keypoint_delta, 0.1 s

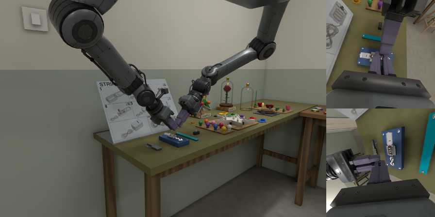R 66 231 858, -54 71 -45, 54 71 45, 4. L 42 242 847, 54 71 45, 64 0 -77, 11. Base. Camera 321, 0 19 98, 100 0 0

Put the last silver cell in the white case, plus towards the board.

R500500500498497498503503502 L500500500507500491492500509 B500500500
